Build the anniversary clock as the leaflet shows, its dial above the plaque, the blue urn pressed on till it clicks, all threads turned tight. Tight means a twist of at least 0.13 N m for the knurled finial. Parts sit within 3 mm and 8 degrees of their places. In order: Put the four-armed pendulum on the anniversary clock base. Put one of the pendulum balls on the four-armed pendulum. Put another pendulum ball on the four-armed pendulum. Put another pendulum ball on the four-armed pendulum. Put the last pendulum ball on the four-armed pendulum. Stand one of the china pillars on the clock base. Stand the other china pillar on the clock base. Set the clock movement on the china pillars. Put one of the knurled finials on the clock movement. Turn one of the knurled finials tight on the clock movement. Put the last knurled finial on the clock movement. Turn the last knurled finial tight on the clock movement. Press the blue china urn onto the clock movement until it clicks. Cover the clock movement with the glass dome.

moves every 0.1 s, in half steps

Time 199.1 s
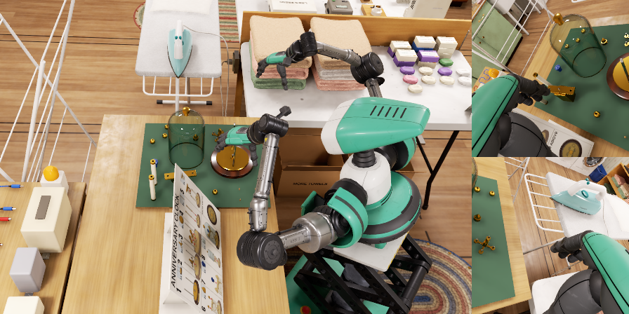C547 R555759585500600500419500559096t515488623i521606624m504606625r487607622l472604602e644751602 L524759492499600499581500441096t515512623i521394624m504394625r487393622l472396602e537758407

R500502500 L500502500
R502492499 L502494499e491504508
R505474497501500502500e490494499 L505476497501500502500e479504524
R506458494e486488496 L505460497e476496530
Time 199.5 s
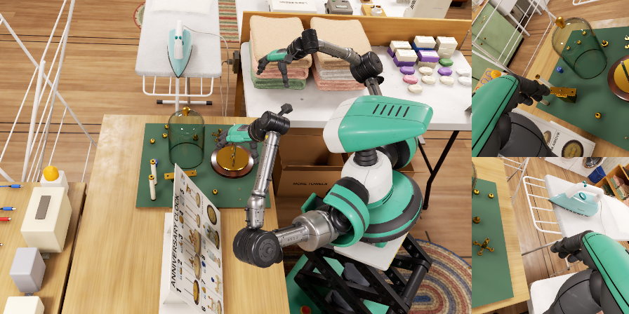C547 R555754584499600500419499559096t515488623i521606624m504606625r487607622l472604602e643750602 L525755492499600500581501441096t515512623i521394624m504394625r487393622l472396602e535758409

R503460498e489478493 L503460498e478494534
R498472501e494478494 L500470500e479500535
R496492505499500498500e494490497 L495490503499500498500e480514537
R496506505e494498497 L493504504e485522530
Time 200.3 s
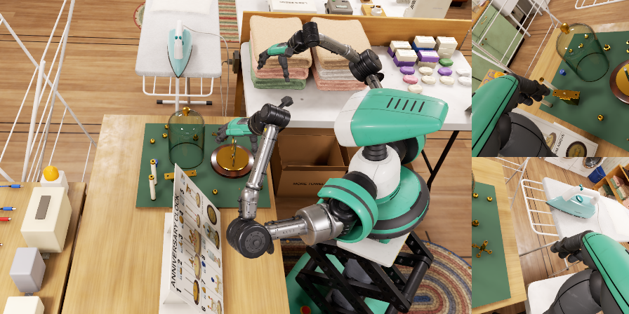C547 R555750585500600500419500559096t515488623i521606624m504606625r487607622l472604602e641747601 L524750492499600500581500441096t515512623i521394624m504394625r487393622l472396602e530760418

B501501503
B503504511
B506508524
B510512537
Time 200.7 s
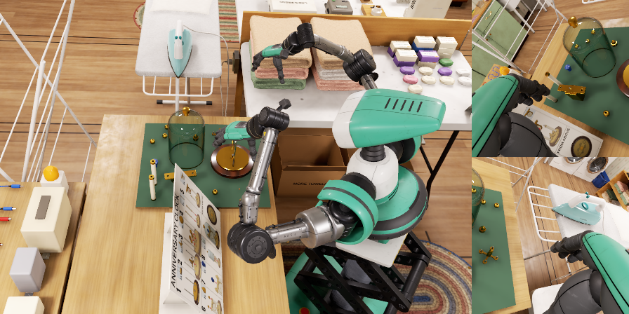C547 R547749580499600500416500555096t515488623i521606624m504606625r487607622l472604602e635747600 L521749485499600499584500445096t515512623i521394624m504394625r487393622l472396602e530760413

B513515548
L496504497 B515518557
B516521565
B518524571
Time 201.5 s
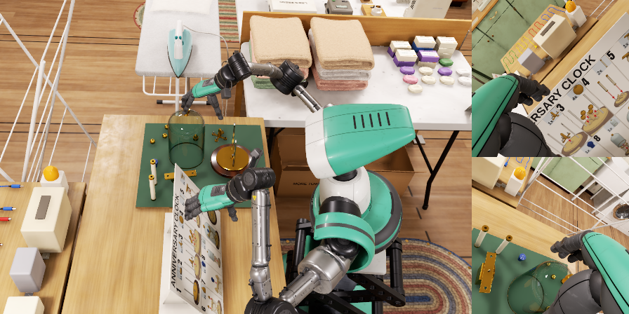C547 R492750520500600500401500517096t515488623i521606624m504606625r487607622l472604602e567747576 L505750424500600499599500483096t515512623i521394624m504394625r487393622l472396602e542760363

B517522567
B515519560
B513516551
B510513540
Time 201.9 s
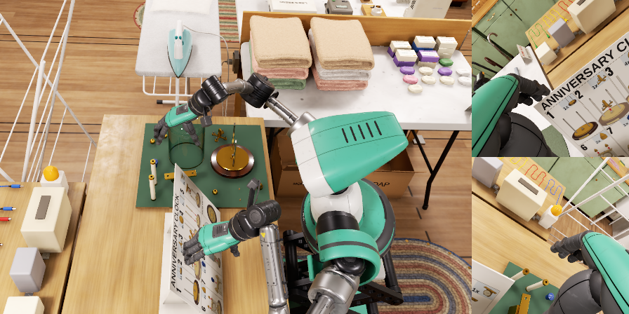C547 R477750490500600500400500499096t515488623i521606624m504606625r487607622l472604602e539747556 L507750397500600499600500500096t515512623i521394624m504394625r487393622l472396602e554760342

B508509528
B505505516
hold
hold
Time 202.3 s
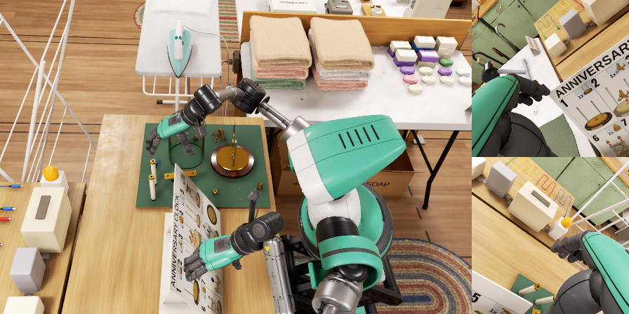C547 R474750481500600500400500495096t515488623i521606624m504606625r487607622l472604602e531747548 L508750389500600500600500505096t515512623i521394624m504394625r487393622l472396602e559760336

hold
hold
hold
hold
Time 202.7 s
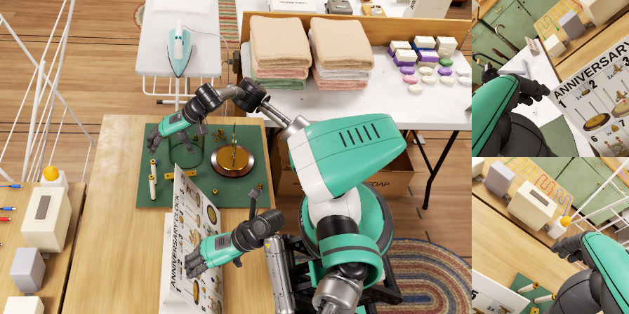C547 R474750482500600500400500496096t515488623i521606624m504606625r487607622l472604602e532747549 L508750391500600499600500504096t515512623i521394624m504394625r487393622l472396602e559760337

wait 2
E499500
E486500
E461501
E428501
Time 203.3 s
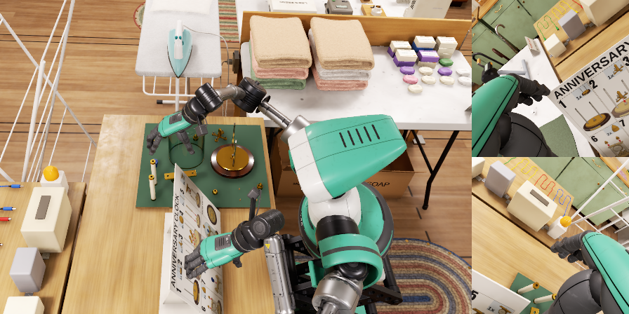C547 R474750482500600500400500495096t515488623i521606624m504606625r487607622l472604602e532747549 L508750391500600499600500504096t515512623i521394624m504394625r487393622l472396602e559760337

E396502
E371502
E357502
E355502
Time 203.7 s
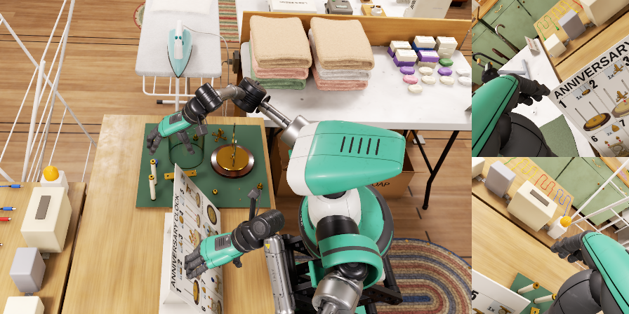C547 R474749482500600500400500495096t515488623i521606624m504606625r487607622l472604602e532747549 L508750391500600499600500504096t515512623i521394624m504394625r487393622l472396602e559760336

E365502
E387502
E418501
hold
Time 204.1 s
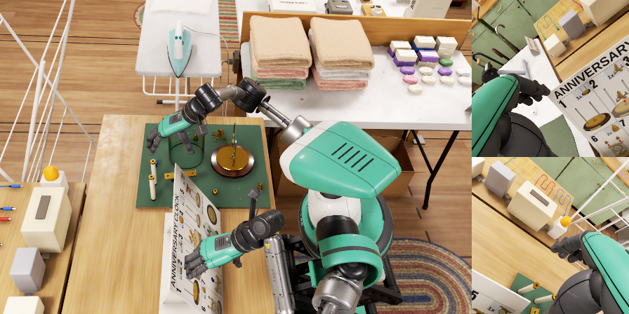C547 R474749482500600500400500495096t515488623i521606624m504606625r487607622l472604602e532747549 L508750391500600499600500504096t515512623i521394624m504394625r487393622l472396602e559760336

hold
hold
hold
hold
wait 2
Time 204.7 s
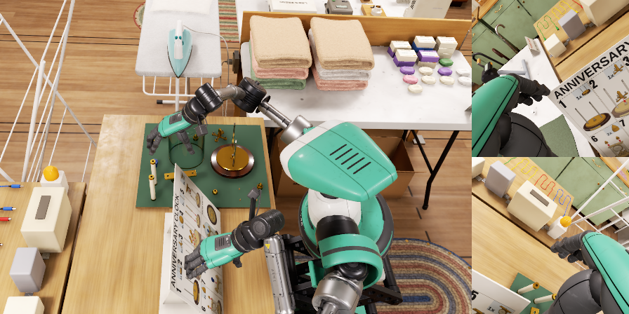C547 R474749482500600500400500495096t515488623i521606624m504606625r487607622l472604602e532747549 L508750391500600499600500504096t515512623i521394624m504394625r487393622l472396602e559760336

hold
R503502499498498499500
R503504495496496499500
R503508488491494499500
R505510482486490496500e501504506
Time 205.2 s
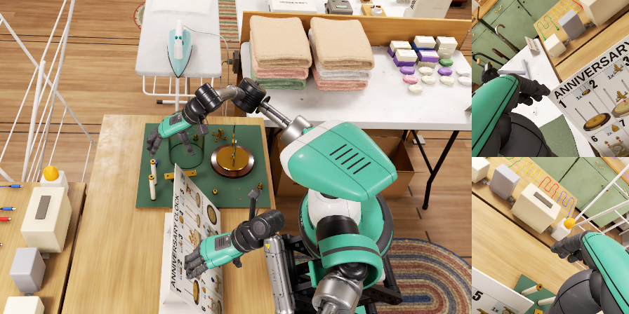C547 R474750481500600497400500493096t515488623i521606624m504606625r487607622l472604602e532748549 L508750391500600499600500504096t515512623i521394624m504394625r487393622l472396602e559760336

R509510475482486495500e507502512
R511508469477484495500e507502512
R515508462472484491500e507508514
R519506457466482490500e506512513
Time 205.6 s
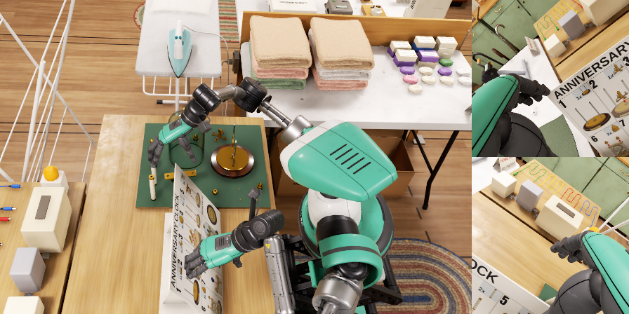C547 R477752473507598481402503481096t515488623i521606624m504606625r487607622l472604602e533749551 L508750391500600499600500504096t515512623i521394624m504394625r487393622l472396602e558760336

R524500453460480488500e508514517
R528490451454480489500e510514518
R532482452449482486500e510516518
R534468453443484484500e511516519
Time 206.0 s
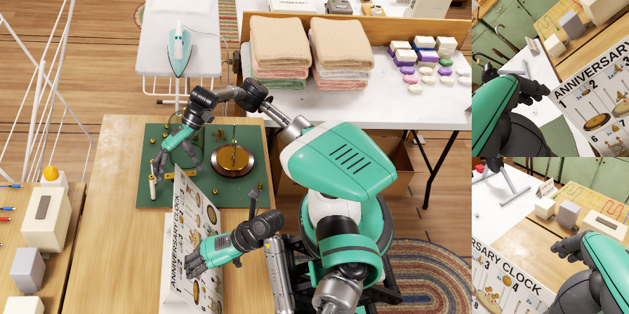C547 R483749461521586453406504466096t515488623i521606624m504606625r487607622l472604602e535752555 L508750391500600499600500504096t515512623i521394624m504394625r487393622l472396602e559760336

R533456457437486480500e515520524
R529442467432490476500e517522525
R520428480428494474500e516518523
R511416495425500472500e520520525
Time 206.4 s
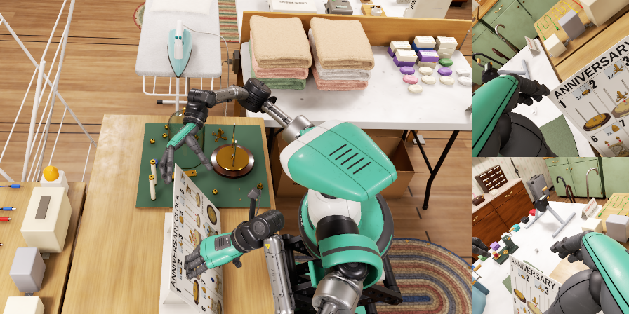C547 R489738452536555425409501458096t515488623i521606624m504606625r487607622l472604602e538756560 L508750391500600499600500504096t515512623i521394624m504394625r487393622l472396602e558760336

R497408512421506467500e521522526
R479404532419512463500e524518525
R458412556417520459500e526522527
R440420580417526455500e527518525
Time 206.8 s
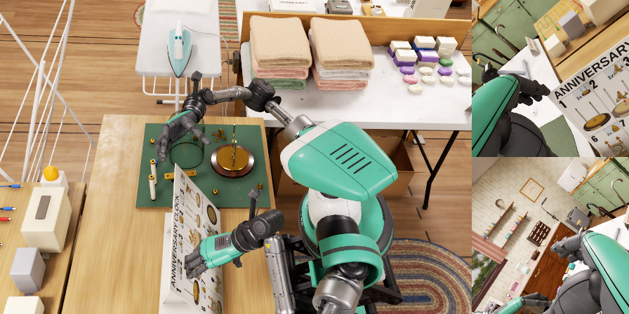C547 R487715455537496407407500463096t515488623i521606624m504606625r487607622l472604602e543760566 L508750391500600499600500504096t515512623i521394624m504394625r487393622l472396602e559760336

R421442601419532449500e528522526
R411462616424538445500e528518523
R407496623429540441500e526516519
R416518620432540443500e524514518
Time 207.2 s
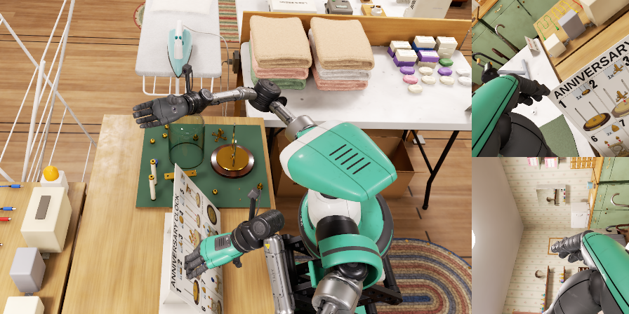C547 R465702481495432427405525483096t515488623i521606624m504606625r487607622l472604602e549764571 L508750391500600499600500504096t515512623i521394624m504394625r487393622l472396602e558760337

R428542606442540440500e517510511
R449546584445536442500
R474530557445530445500
R495522530443524448500
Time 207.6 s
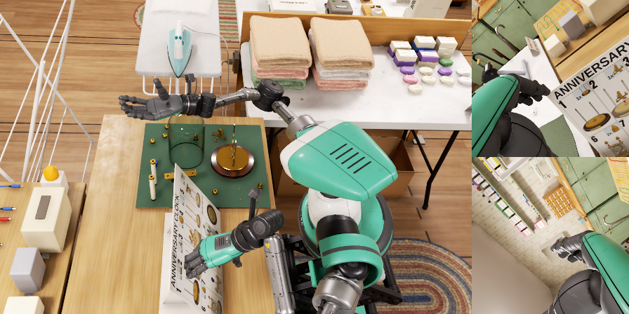C547 R451709501447422467420559489096t515488623i521606624m504606625r487607622l472604602e551765572 L508750391500600499600500504096t515512623i521394624m504394625r487393622l472396602e559760336

R513510509443520453500
R526512505443518453500
R526528529437522444500
R521556574423530435500e499478497
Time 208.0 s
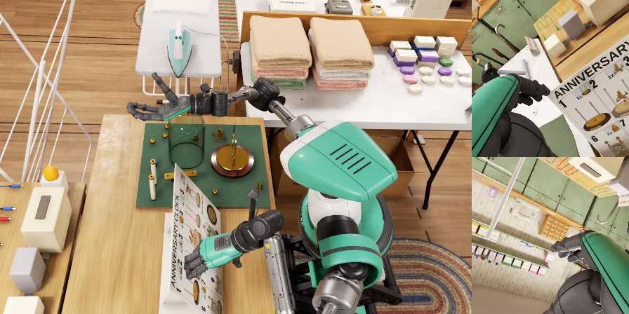C547 R454714506418444508444577469096t515488623i521606624m504606625r487607622l472604602e546761568 L508750390500600499600500504096t515512623i521394624m504394625r487393622l472396602e559760336

R515580615414538431500e520486513
R519592635410544433500e530494520
R531590631409546438500e535502523
R548582613410546443500e538502523
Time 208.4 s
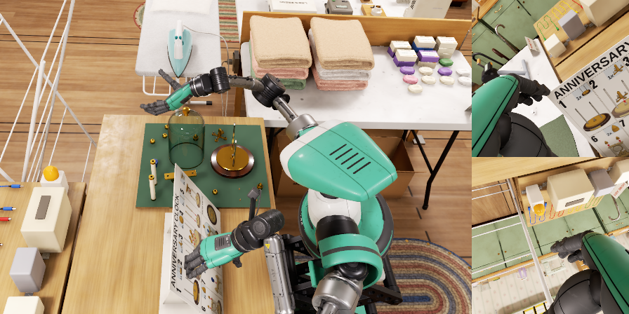C547 R458735533415509552466566433096t515488623i521606624m504606625r487607622l472604602e553760572 L508750391500600499600500504096t515512623i521394624m504394625r487393622l472396602e558760337

R561570593417546448500e536506521
R569554574424542452500e536502519
R571544559430538454500e534500518
R572528547435536457500
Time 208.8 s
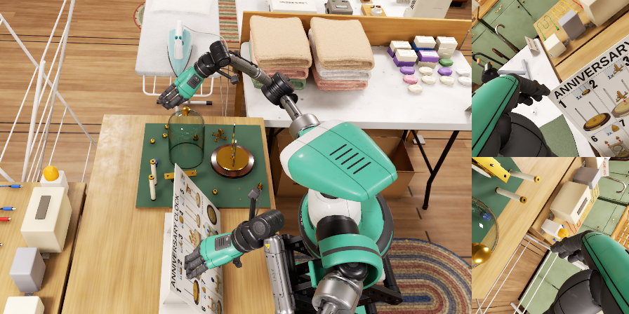C547 R473749550447568551461534414096t515488623i521606624m504606625r487607622l472604602e561760577 L508750391500600499600500504096t515512623i521394624m504394625r487393622l472396602e559760336

R574520537442532461500
R569510529447528465500
R566504524454524467500
R559498520461520472500
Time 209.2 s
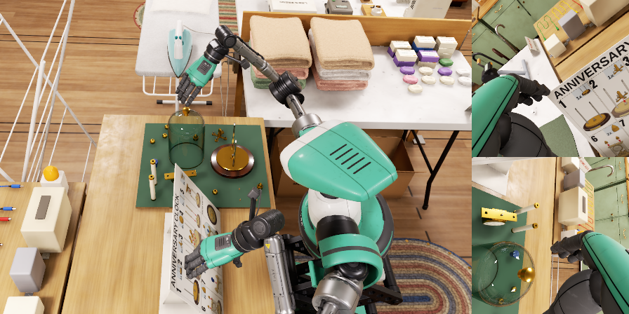C547 R487753555475592529450513415096t515488623i521606624m504606625r487607622l472604602e568761580 L508750391500600499600500504096t515512623i521394624m504394625r487393622l472396602e559760336

R551496517466516475500
R543494514471512478500
R537494513478510483500
R529494510483508486500
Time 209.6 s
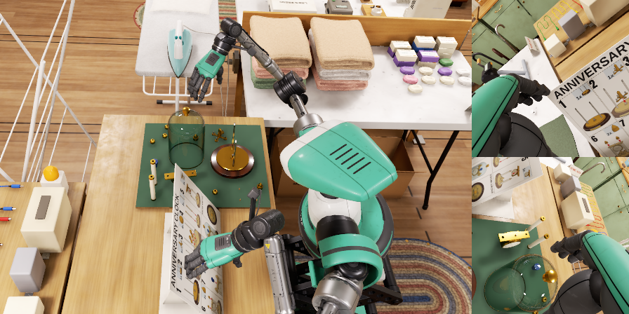C547 R499752558494600508442503419096t515488623i521606624m504606625r487607622l472604602e572762581 L508750391500600499600500504096t515512623i521394624m504394625r487393622l472396602e558760336

R522496507488506490500
R512498503
R506502502498500499500
R502502501
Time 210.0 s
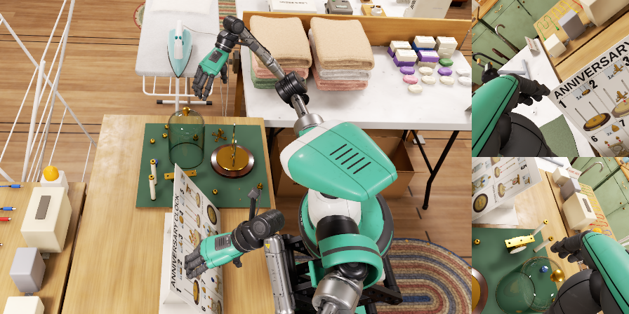C547 R503750558500600500439500421096t515488623i521606624m504606625r487607622l472604602e573762581 L508750391500600499600500504096t515512623i521394624m504394625r487393622l472396602e558760336

hold
hold
hold
hold
R503504502
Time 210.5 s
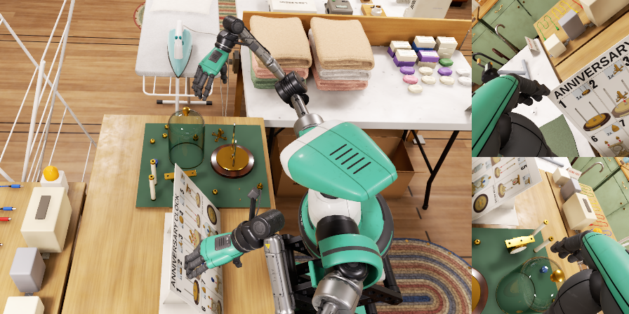C547 R503750558500600500439500421096t515488623i521606624m504606625r487607622l472604602e573762581 L508750391500600499600500504096t515512623i521394624m504394625r487393622l472396602e558760337

R502504504
R502504504
hold
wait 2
Ri499500500m500495500r500499500
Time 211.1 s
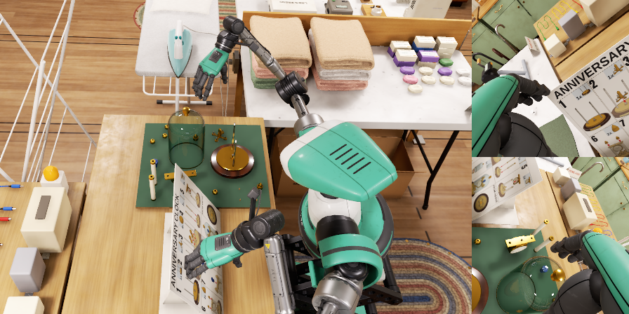C547 R503751559500600500439500421096t515488623i521606624m504606625r487607622l472604602e573762581 L508750391500600499600500504096t515512623i521394624m504394625r487393622l472396602e558760337

Ri497500500m500471496r500482501l500495503
Ri496500500m501446477r501452490l503467506
Ri495500500m502446460r502437461l507440489
Rm502467455r502454449l507441460
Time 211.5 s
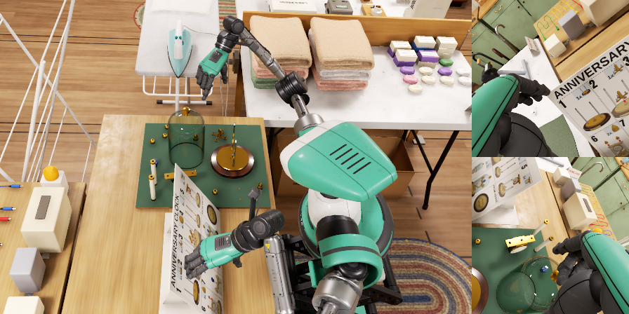C547 R503751559500600500439500421077t515488623i517605624m505555605r488559611l476571608e573762581 L508750391500600499600500504096t515512623i521394624m504394625r487393622l472396602e558760337

Rm501489470r501480459l502468454
Rl501494468
Rr501500496l500501491
Rr501500498l501500497
Rr501500498l501500498
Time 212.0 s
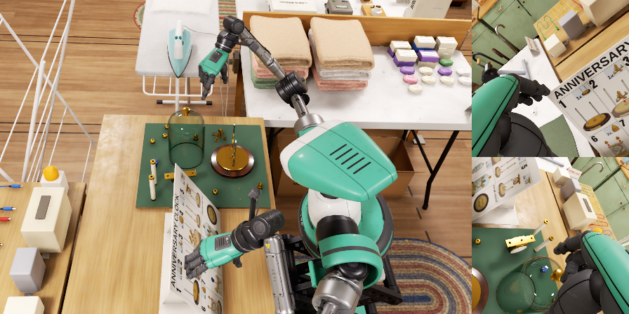C547 R503751559500600500439500421072t515488623i515605624m506544575r490540570l478538562e573762581 L508750391500600499600500504096t515512623i521394624m504394625r487393622l472396602e558760337

R503500502t500503501i500491502r500501496
R506488506501498503500t500509502i500486502
R510484514502494504500t500511501i500484501
R518506524504488505500t500512501i500488500
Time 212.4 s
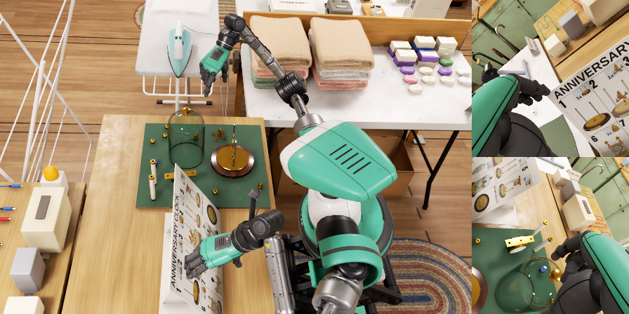C547 R504749560499600501441500419058t515495625i515592626m506544575r490541567l479539560e572762581 L508750391500600499600500504096t515512623i521394624m504394625r487393622l472396602e558760337

R524538533506482509500t500510500i500489500
R531570540509472515500t500510500i500488500
R536590543510464521500t500510500i500488500
R539602543510456525500t500510500i500488500e608514504
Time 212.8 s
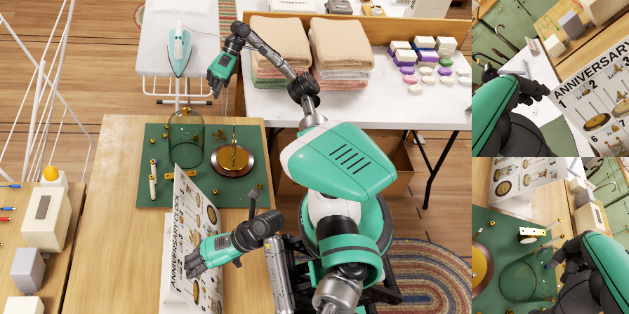C547 R509762568487599506458500409038t515508625i515578626m506544575r490541566l479539560e588764583 L508750391500600499600500504096t515512623i521394624m504394625r487393622l472396602e558760337

R538606544509450530500t500509500i500495500
R536606543507448533500t500509500i500495500
R535608545505448532500t500509500
R534608546502450533500t500501499i500495499m500500499l500500499
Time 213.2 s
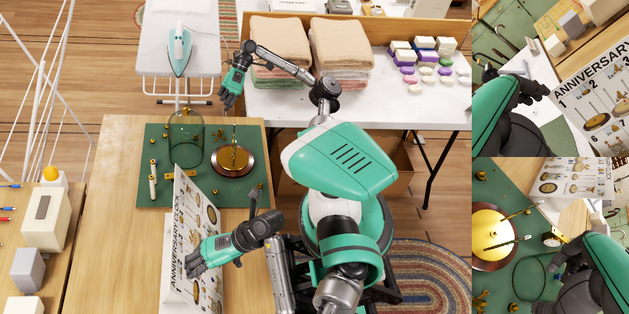C547 R516784577463593502495500400024t515519625i515571626m506544575r490541566l479539560e607767582 L508750391500600499600500504096t515512623i521394624m504394625r487393622l472396602e559760336

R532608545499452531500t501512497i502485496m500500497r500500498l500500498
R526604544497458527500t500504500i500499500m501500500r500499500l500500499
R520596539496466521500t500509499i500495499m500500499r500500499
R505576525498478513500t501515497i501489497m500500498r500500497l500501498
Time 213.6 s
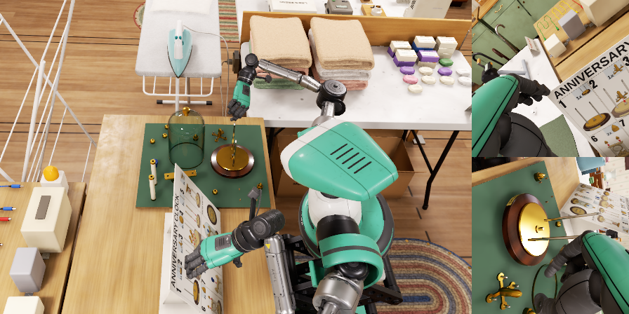C547 R521803584448585487523499403013t516526624i516564624m506544573r490540566l479539559e611769580 L508750391500600499600500504096t515512623i521394624m504394625r487393622l472396602e559760336

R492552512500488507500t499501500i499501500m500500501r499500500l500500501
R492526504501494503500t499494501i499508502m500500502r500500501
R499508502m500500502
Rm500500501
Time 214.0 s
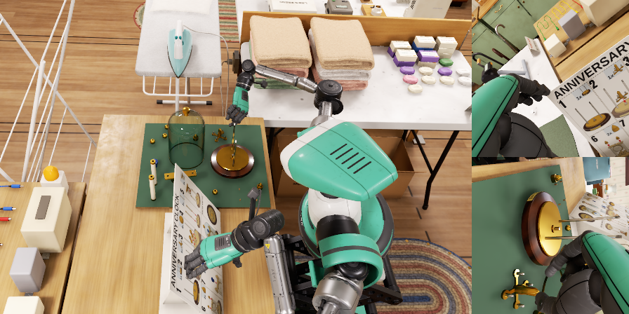C547 R520812586445582482531500405014t515526624i515567625m506544574r490540566l479539559e609770581 L508750391500600499600500504096t515512623i521394624m504394625r487393622l472396602e559760336

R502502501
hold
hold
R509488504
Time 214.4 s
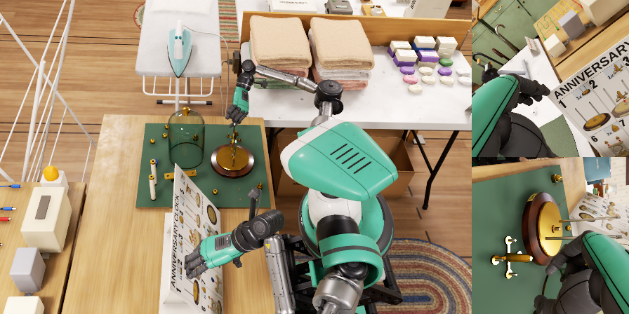C547 R520812586445582482531500405017t515524624i515569625m506544575r490540566l479539560e609769581 L508750391500600499600500504096t515512623i521394624m504394625r487393622l472396602e559760336

R523474505
R537480503500498500500e527508492
R547494498
R552508491500496500500
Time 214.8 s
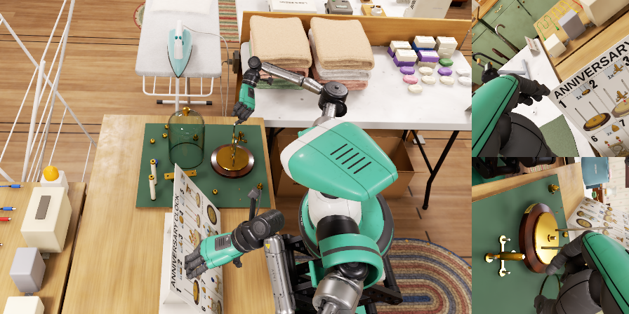C547 R527808587445582482532500405017t515524624i515569625m506544575r490540566l479539560e614771579 L508750391500600499600500504096t515512623i521394624m504394625r487393622l472396602e559760336

R548516489500496500500
R528520490
R509522494
R499516497
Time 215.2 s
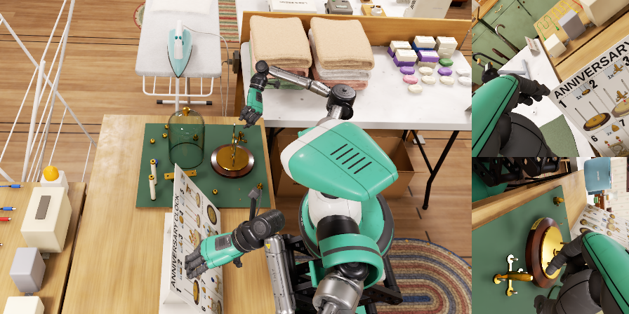C547 R533812584446582481533500406017t515524624i515569625m506544575r490540566l479539560e620771577 L508750391500600499600500504096t515512623i521394624m504394625r487393622l472396602e559760336

hold
hold
hold
R511518495
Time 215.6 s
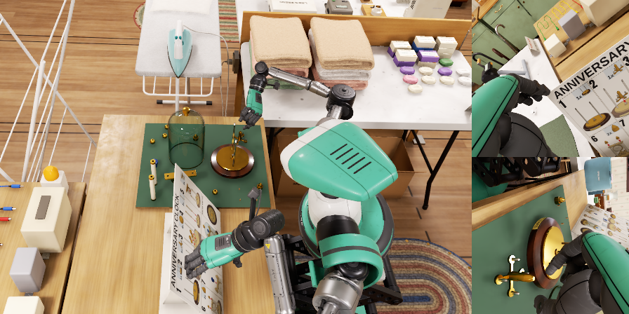C547 R533813584446582481534500406017t515524624i515569625m506544575r490540566l479539560e620771577 L508750391500600499600500504096t515512623i521394624m504394625r487393622l472396602e559760336

R518534490500504500500
R507540490
R491538492t500503500i499497500
R484532495t501505500i500495500
